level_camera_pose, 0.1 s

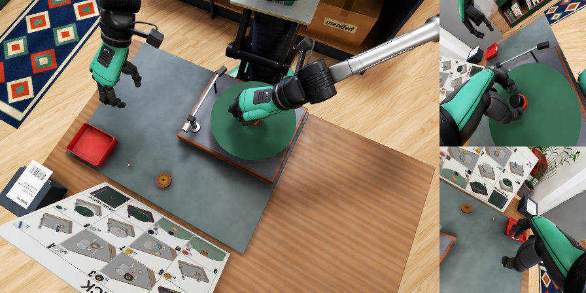R -267 552 323, -1 100 0, -61 0 -79, 49, tips 15 15 124, 24 79 125, 6 79 125, -10 40 66, -21 39 60. L 46 607 280, -2 100 0, 99 2 -14, 40, tips 15 -20 124, 24 -74 125, 7 -75 125, -10 -40 66, -22 -39 59. Base. Camera 1588, -6 95 30, 100 6 0
R433638331499600500439500421049t500500500i500500500m500500500r500500500l500500500 L511652320498600500599502486040t500500500i500500500m500500500r500500500l500500500 B500500500

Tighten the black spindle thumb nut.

L511652320498600500599502485035t500497500i500503500m500503500
